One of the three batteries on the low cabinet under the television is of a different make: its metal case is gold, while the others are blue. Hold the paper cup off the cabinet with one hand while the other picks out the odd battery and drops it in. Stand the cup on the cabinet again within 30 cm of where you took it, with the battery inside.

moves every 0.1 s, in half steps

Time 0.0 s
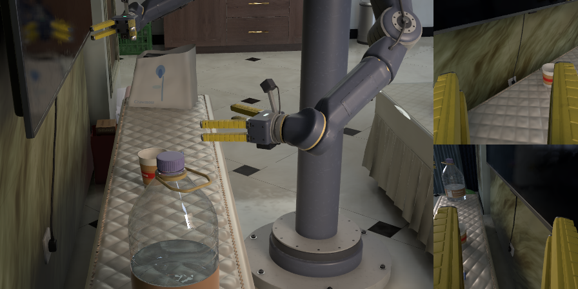C521 R409606778478507403403503523110e493570872 L496622600414507551552502586110e600577624

hold
R507510490502500499500 L499506512501496497500
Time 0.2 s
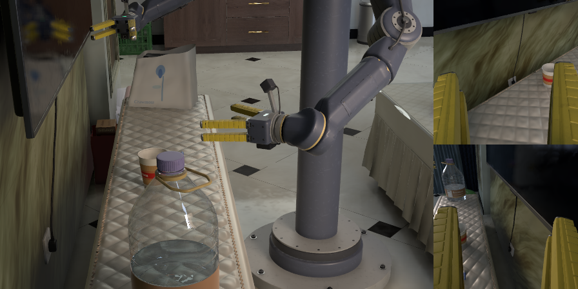C521 R409606778478507403403503523110e493570872 L496622600414507551551502586110e600577624

R518522476506500499500 L497518532501492493500
R533538461508502498500 L499528555499488489500
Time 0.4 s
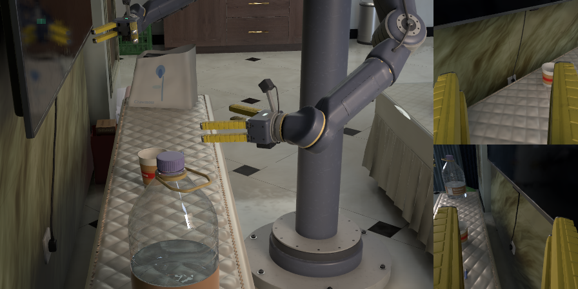C521 R410608776478509403403503523110e494571872 L495623603413509549549500587110e603579626

R540548449512502497500 L499534571500484485500
R549560440514502496500 L498540582499480483500
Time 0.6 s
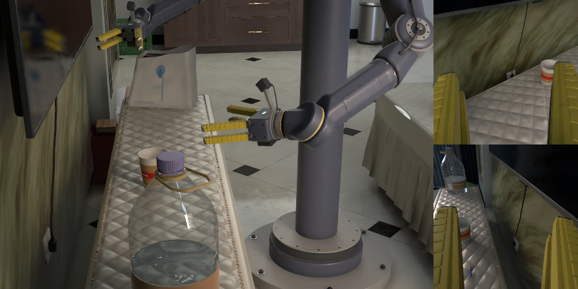C521 R416615769477514404403503524110e496573870 L495628612411515543543497590110e611582630

R551564435516504497500 L496546592498478481500
R556568430516504497500 L497546598498476481500
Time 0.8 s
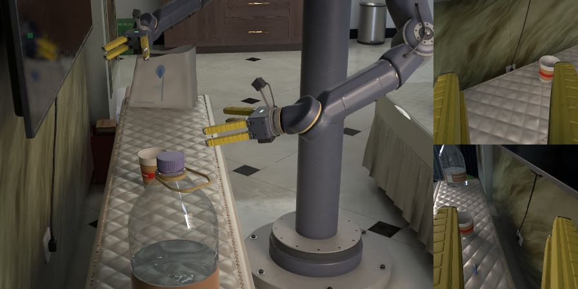C521 R420620764476519405403503525110e497575869 L495632620409520537537496593110e618585636

R555568428517502494500 L498546597497476479460
R557570428517502494500 L497548598497478479460
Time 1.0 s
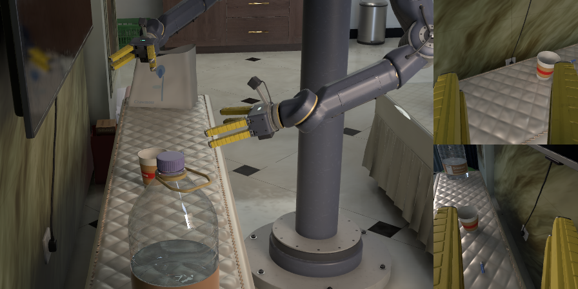C521 R428629755476526407404503526110e498578866 L494638633408529527526494596110e623587640

R555568428518504496500 L496550597495480480460
R548556441514502498500 L495542581496484482500
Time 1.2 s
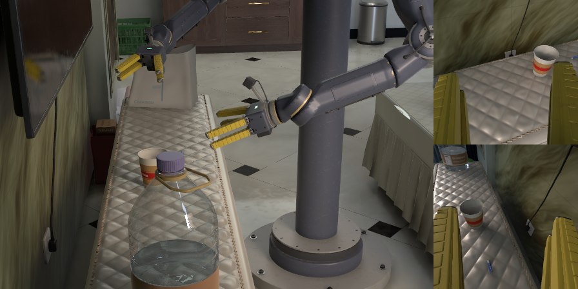C521 R432635749475531408404503527110e498580863 L494642641409534522521493598109e626588642

R533540461510502498500 L495528557497490488460
R523530474508502498500 L496518539498494492464
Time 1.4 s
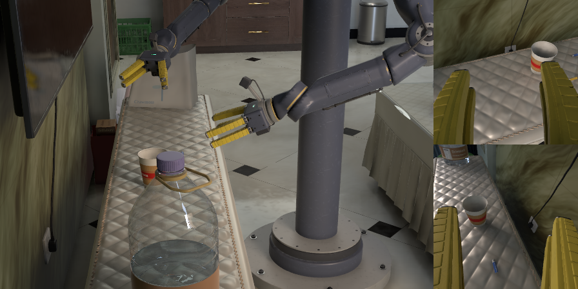C521 R437640744474535410404502529110e498581860 L493645648409539517515494599081e625585638

R520524476507500497500 L497518537498494492500e445444413
R519524474505500498500 L500520529498494490500e437446421
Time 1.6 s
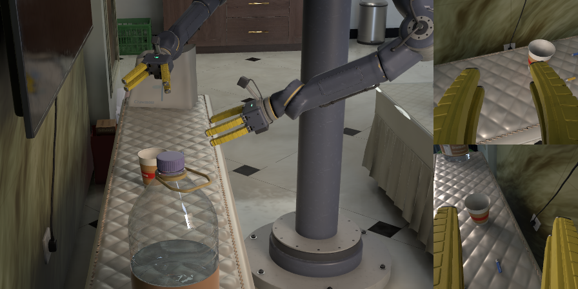C521 R439643741474537411404502529110e496582859 L492647652410542514513494599064e619580629

R521528473508500498500 L502526532497492488500e443468452
R534542458510502498500 L498536554496490486500e438490480
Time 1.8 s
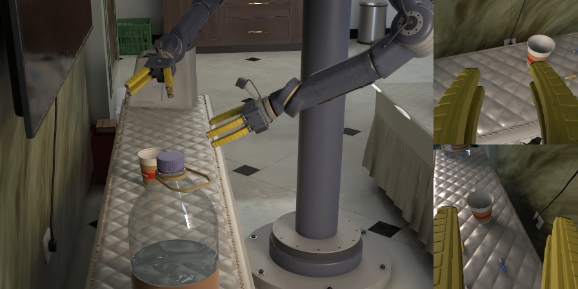C521 R441645739474539411404502529110e495582857 L493649655411544512510494599064e614576624

R538554443514502496500 L493546571494488483500
R546566433515502495500 L492556583494488478500
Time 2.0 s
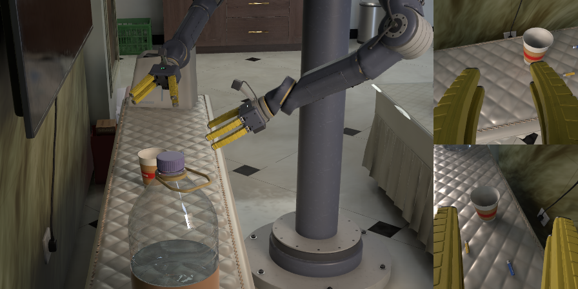C521 R445651733474543413405502530110e492583852 L492654662413549507506495600064e607577624

R542570428516502497500 L490562588494488477500
R538576425518502496500 L486560579494490477500
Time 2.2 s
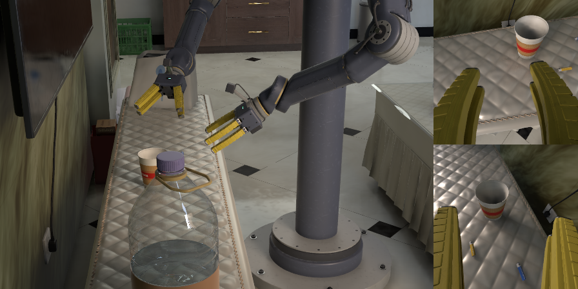C521 R451660723474549417405501531110e488583844 L490662674418558501500498600064e600581628

R529574423518502496500 L485556568494490478500
R516570429516504497500 L486548546496494486500
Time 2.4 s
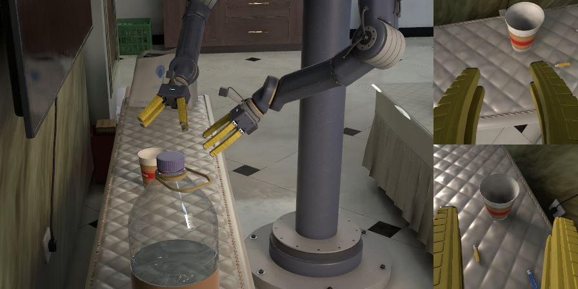C521 R453666717473553419405501532110e484584833 L489666678422562498497500600064e594586634

R508564437514502496500 L484540532
R498552448510502498500 L490526516
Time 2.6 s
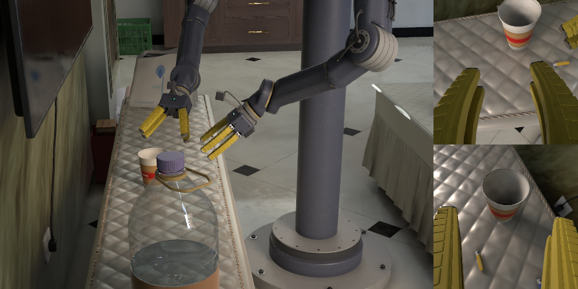C521 R454674709473557423405500533110e483586823 L487672682423564497496500600064e591588638

R491538460
R494524478 L500500500
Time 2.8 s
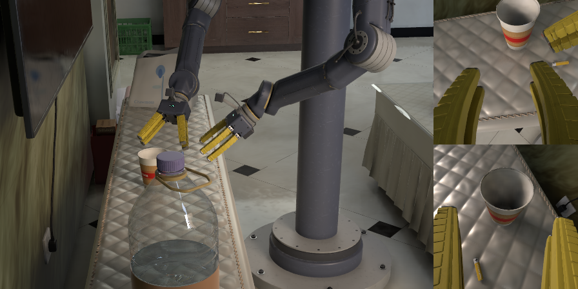C521 R453678705473558423406500533110e484588816 L487672683423564497496500600064e590589639

R497510493502500499500
hold
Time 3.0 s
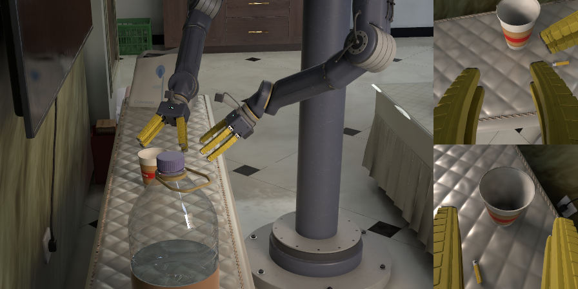C521 R452678705473559424406500533110e485588814 L487672683423564497496500600064e590589639

hold
R502500499
hold
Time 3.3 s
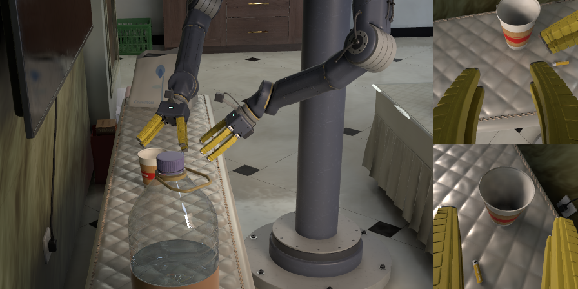C521 R453678705473559424406500533110e484588814 L487672683423564497497500600064e590589639

R499504494
R494516483
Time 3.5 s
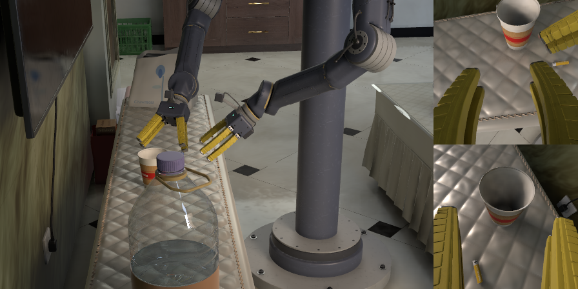C521 R453678705473559424406500533110e485588814 L487672683423564497497500600064e590589639

R488528470
R483536459
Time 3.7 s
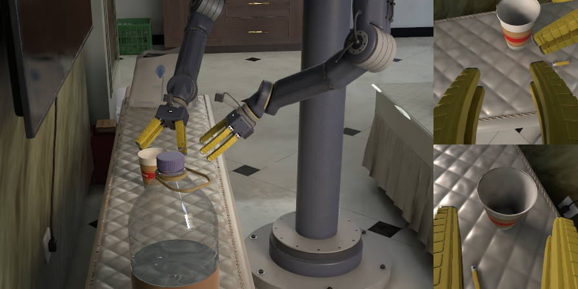C521 R452680702473559424406500533110e488591809 L487672683423564497496500600064e590589639

R483538457500500500490
R483538459
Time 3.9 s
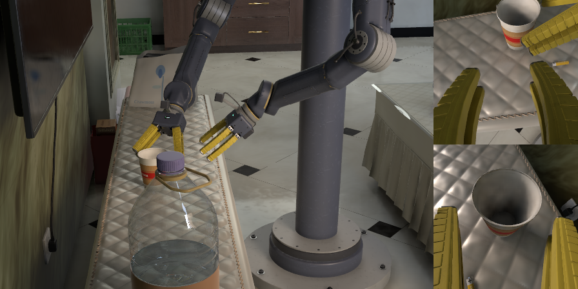C521 R449685697474559423405500532110e495594801 L487672683423564497496500600064e590589639

R488536468500502500460
R490528474
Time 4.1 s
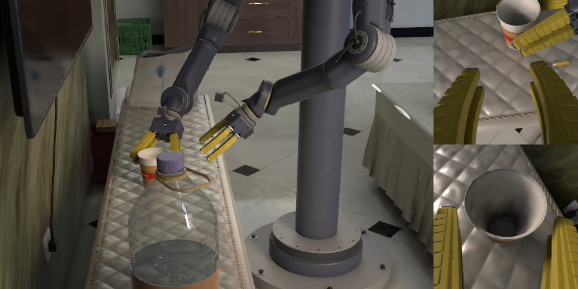C521 R448688693474558423405501532109e501596790 L487672683423564497496500600064e590589639

R496520482
hold
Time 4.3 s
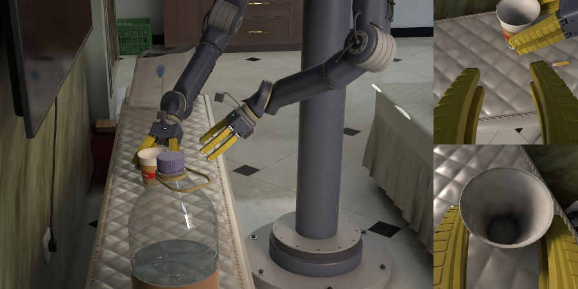C521 R448691691474558423405501533087e503595783 L487672683423564497496500600064e590589639

hold
hold
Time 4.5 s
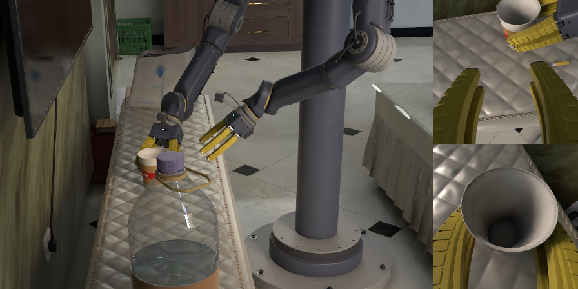C521 R448691691473558423406500533075e503595782 L487672683423564497497500600064e590589639

L500500500
hold
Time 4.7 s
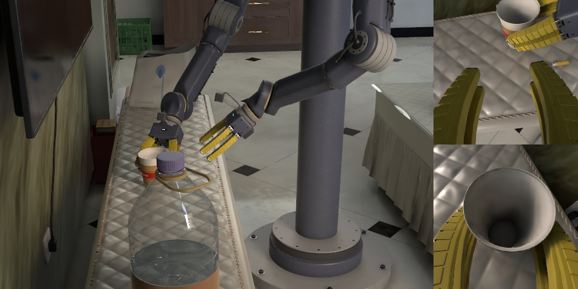C521 R448691691473558423406500533072e503595782 L487672683423564497497500600064e590589639

hold
hold
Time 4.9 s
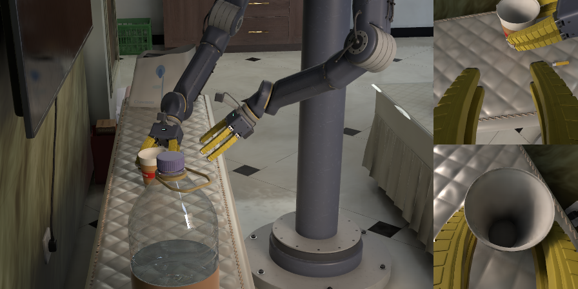C521 R448691691473558423406500533071e503595782 L487672683423564497496500600064e590589639

R497482503500500500497 L490510518500498500500
R496462511 L478520539
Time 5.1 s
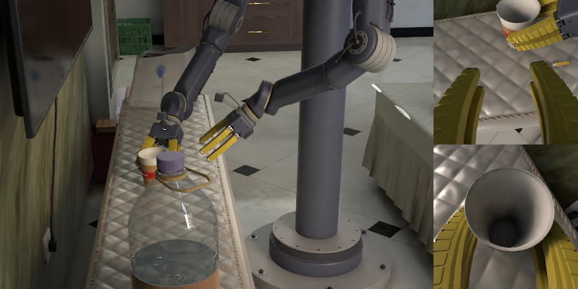C521 R448691691473559423406500533071e502596785 L487672683423564497496500600064e589590640

R489450529500496500500 L468528559500498500500
R483452550500492500500 L463534568500496500500
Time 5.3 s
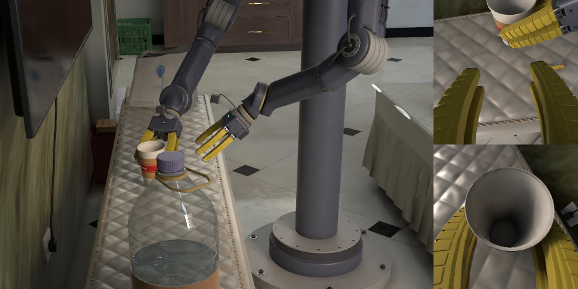C521 R446685693474559424405500532071e496594795 L483675689423564496496500600064e586593646

R468464574500488500500 L457540579
R459478587499488498500e466482579 L455540584500496500500
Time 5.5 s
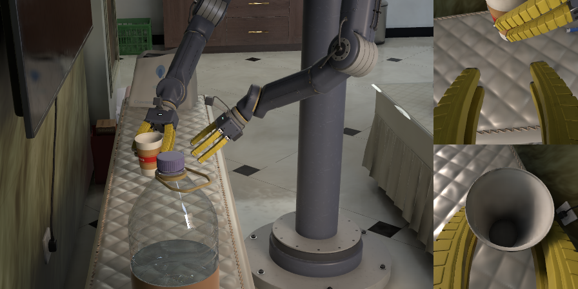C521 R445681698475559423405499530071e489591805 L479679695423564496494500600064e581597655

R456486586499488498500 L457538579
R458490576498490501500 L462534570
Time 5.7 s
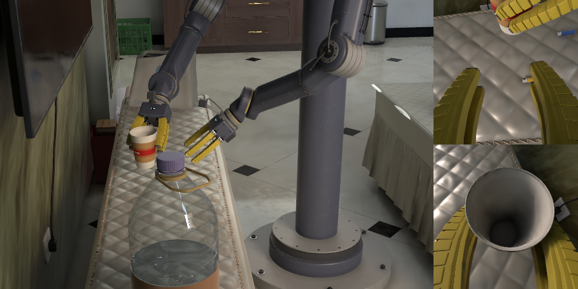C521 R439679710480559422403500525071e486589812 L473684706423564495493500600064e576600664

R468494561498492501500 L470528554499498498500
R477498546 L479520540
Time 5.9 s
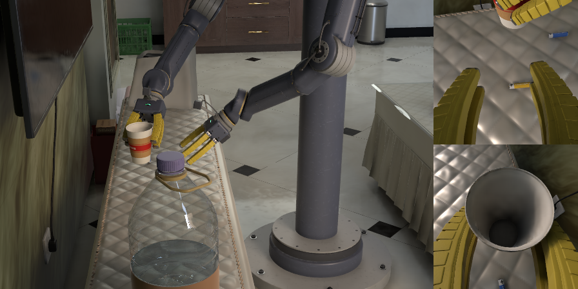C521 R435679717482559421403500522071e486589816 L470687712423564494492500600064e572601672

R485498525500498500500 L488510523
hold
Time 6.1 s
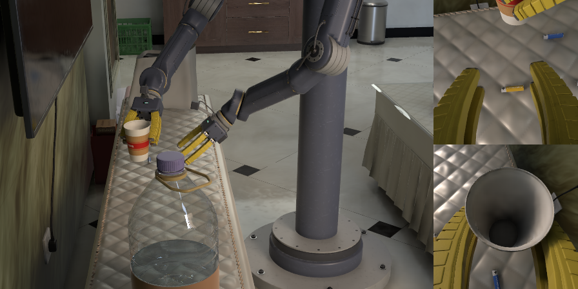C521 R433679720483559421402500522071e486589818 L468688715424564494492500600064e570601676

hold
R500500500
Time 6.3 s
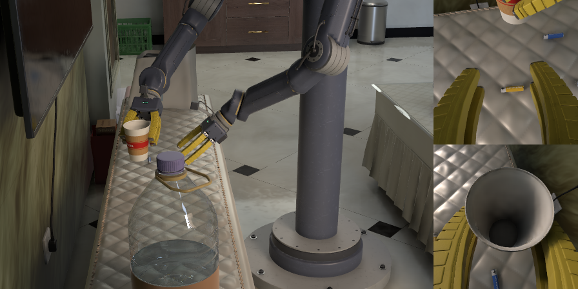C521 R433679720483559421402500521071e486589818 L468688715424564494492500600064e570601676

L500504500
L497520503
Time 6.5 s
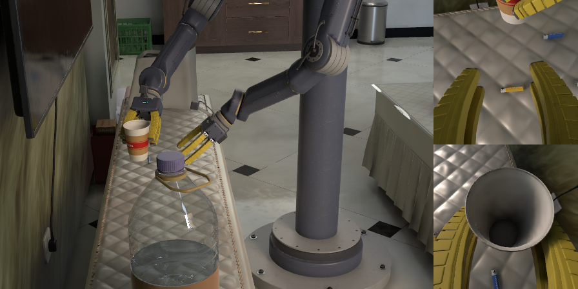C521 R433678720483559421402500521071e486589818 L468689715424564494492500600064e570601676

R500500500 L493536508
L491546509
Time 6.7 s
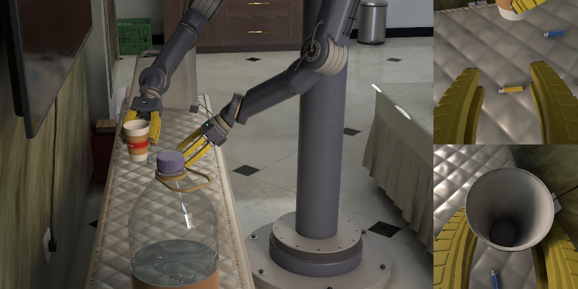C521 R433678720483559421402500521071e486589818 L467692716424564494492500600064e568602679

L488546503500500500471
L490538502
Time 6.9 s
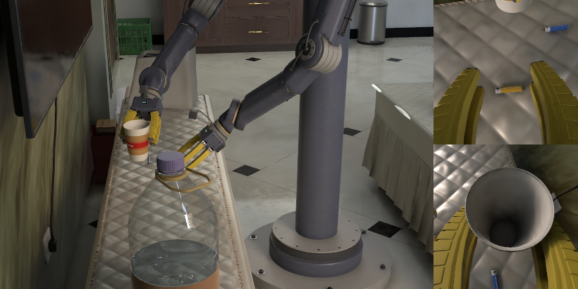C521 R433678720483559421402500521071e486589818 L466696716424564494492500600064e565602684

L494526501
L497512499
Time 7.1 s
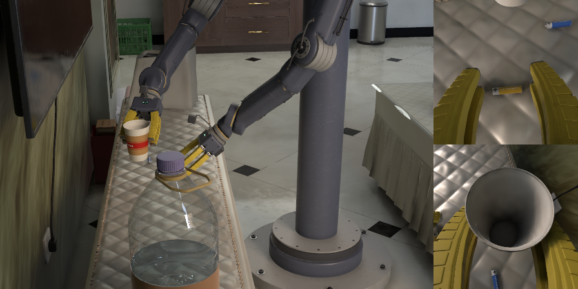C521 R433679720483559421402500521071e486589818 L465700716423564494492500600063e563601688

hold
hold
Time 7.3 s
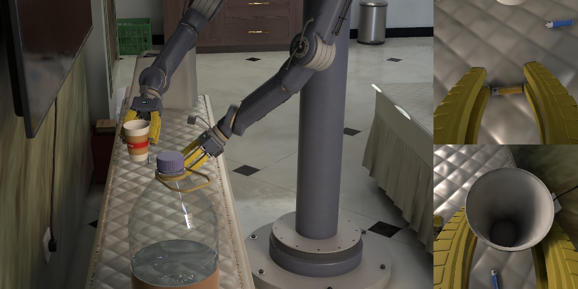C521 R433678720483559421402500521071e486589818 L465700716423564494492500600043e562601688

hold
L499502498
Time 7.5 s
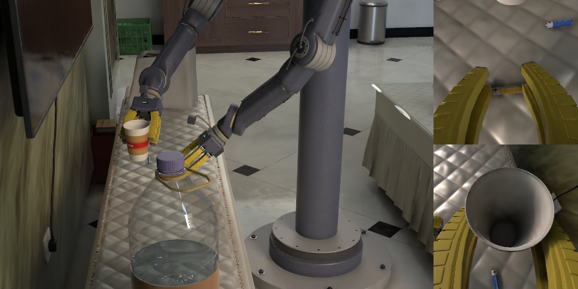C521 R433678720483559421402500521071e486589818 L465700716424564494492500600042e562601688

hold
hold
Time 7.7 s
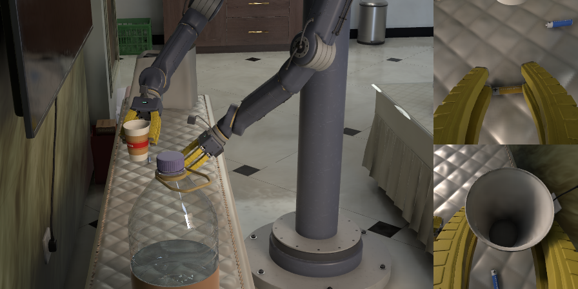C521 R433678720483559421402500521071e486589818 L465700716424564494492500600042e562601688

L502484499500502500490
L502464499500508500500
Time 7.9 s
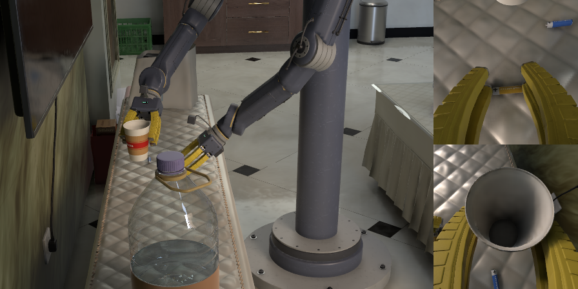C521 R433679720483559421402500521071e486589818 L465699716424564494493500600042e563601687

L499444498500520500500
L493432499501530502500
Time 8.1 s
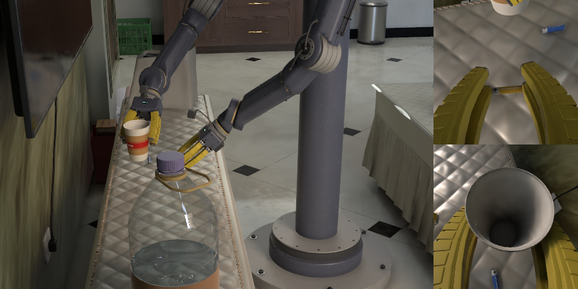C521 R433678720483559421402500521071e486589818 L465694716424564498498501600041e565601679

L486426498503536501500
L477426497502538499500
